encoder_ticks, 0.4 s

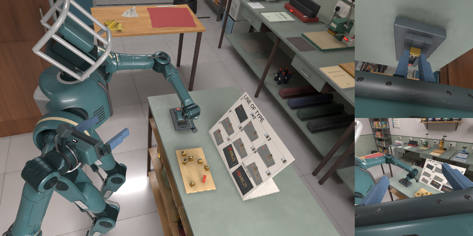R joints -17 66 86 129 -36 71 -21, 232 -290 525, 54 84 -7, 83 -52 22, 110. L joints 83 26 -106 82 -105 104 -18, 475 239 54, -14 56 -82, -97 -26 0, 20. Torso joints 441. Base. Camera 388 -794 1083, 4 71 -71, 100 4 9
1856,2795,3031,3511,1642,2859,1806,110,2992,2346,845,2976,858,3231,1848,20,441,0,0,2048

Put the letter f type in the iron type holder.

1856,2795,3031,3510,1642,2860,1805,110,2989,2341,842,2970,856,3230,1849,0,441,0,0,2048
